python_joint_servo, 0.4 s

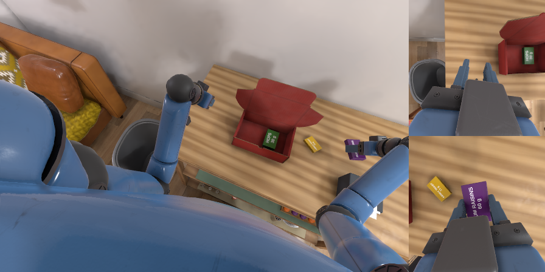R joints 33 23 87 16 -93 -45, 572 -456 95, 37 9 -92, 26 -96 1, 51. L joints -4 5 132 6 -103 -8, 514 161 220, 56 -14 -82, -26 -97 0, 34. Torso joints 646. Base. Camera 89 21 792, 43 15 -89, 33 -94 0
right.servo_j([0.570, 0.395, 1.517, 0.286, -1.631, -0.782])
right.gripper.move(0.051)
left.servo_j([-0.072, 0.094, 2.311, 0.107, -1.801, -0.132])
left.gripper.move(0.034)
torso.move(0.646)
base.move(0.000, 0.000, 0.000)

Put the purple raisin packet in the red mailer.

right.servo_j([0.427, 0.185, 1.903, 0.218, -1.757, -0.536])
right.gripper.move(0.050)
left.servo_j([-0.071, 0.094, 2.309, 0.107, -1.800, -0.133])
